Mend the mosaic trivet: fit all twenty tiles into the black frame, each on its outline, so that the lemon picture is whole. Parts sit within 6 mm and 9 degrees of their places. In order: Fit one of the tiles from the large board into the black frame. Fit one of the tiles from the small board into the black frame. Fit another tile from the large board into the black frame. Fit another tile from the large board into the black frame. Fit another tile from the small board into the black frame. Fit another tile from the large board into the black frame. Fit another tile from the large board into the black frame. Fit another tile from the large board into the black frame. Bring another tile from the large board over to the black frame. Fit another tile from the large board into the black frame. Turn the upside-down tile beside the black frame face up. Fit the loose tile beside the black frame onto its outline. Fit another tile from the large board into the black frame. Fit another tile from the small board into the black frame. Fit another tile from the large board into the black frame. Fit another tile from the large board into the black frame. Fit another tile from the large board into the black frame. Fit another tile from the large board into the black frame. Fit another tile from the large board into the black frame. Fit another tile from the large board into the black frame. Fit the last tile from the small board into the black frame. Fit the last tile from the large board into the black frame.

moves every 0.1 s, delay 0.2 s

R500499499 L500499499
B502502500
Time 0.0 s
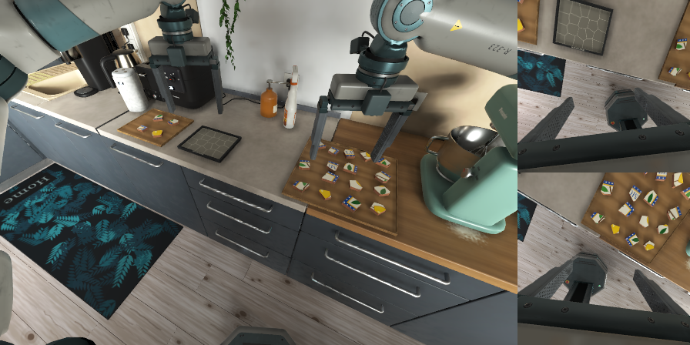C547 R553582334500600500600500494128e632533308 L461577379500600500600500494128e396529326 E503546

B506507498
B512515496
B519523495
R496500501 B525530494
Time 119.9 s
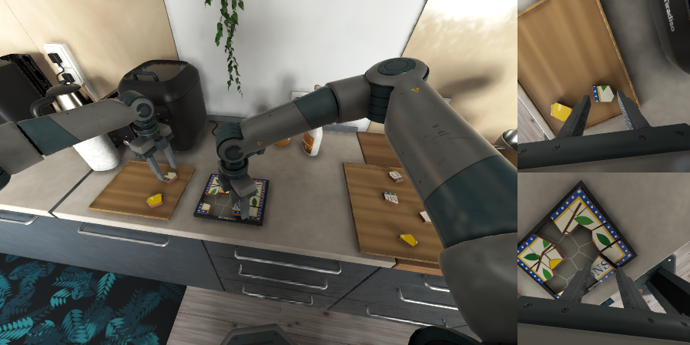C547 R490641338500600500555500417053e571548344 L420641378500600500542500591056e375566306 E494546

hold
hold
hold
R501503499 L501507499
R501507499 L502515499500499500500
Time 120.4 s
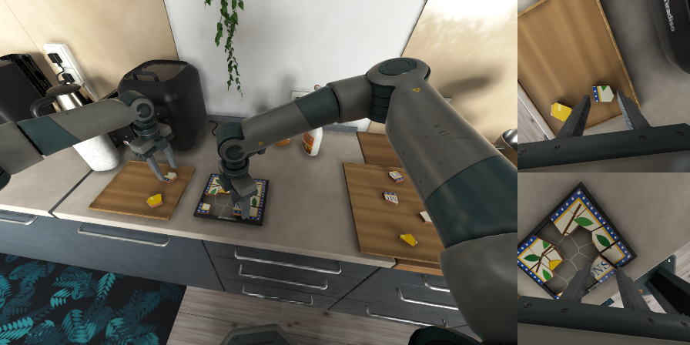C547 R490641338500600500555500417053e571548344 L420641378500600500542500591056e375566306 E494546

R501510499 L502517499
R501510499 L502513500
R502508498 L501506499
R504504497
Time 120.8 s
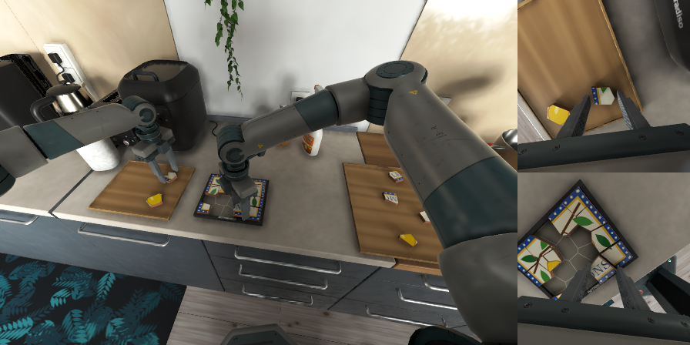C547 R490644338500600500555500417053e571549344 L420646378500600500541500591056e376568306 E494546

R504501497
hold
hold
L501499499500500500460
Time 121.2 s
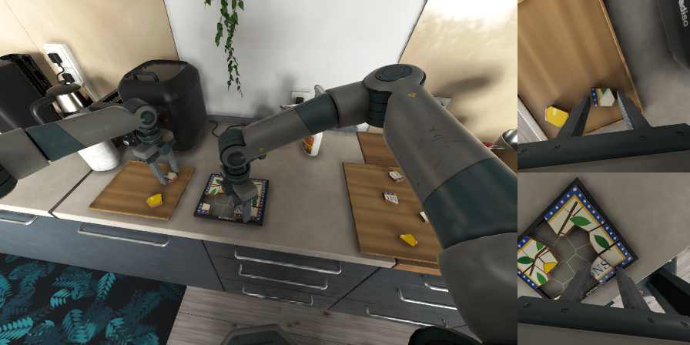C547 R491645337500600500555500417053e571550344 L420647378500600500541500591056e375569306 E494546

L501499499500500500460
L501498499500500500460
L501498499500500500490
L501498499500500500490
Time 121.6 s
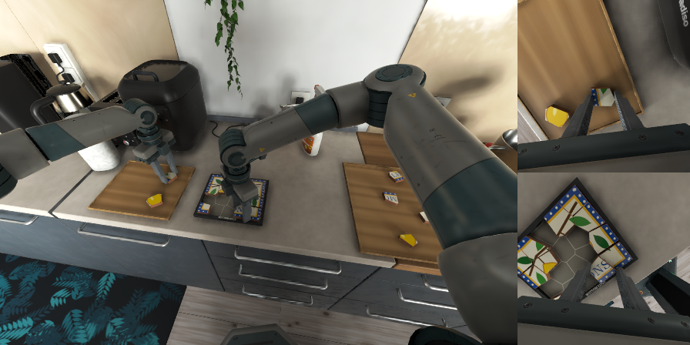C547 R491645337500600500555500417053e571550344 L420647378500600500541500591045e375569306 E494546

L501498499500500500490
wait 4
R501499499500500500510 L502489499
R501498499500500500505 L503480498500501501500
R503491498 L505472496500504501500
R507482498 L509472494500507500500
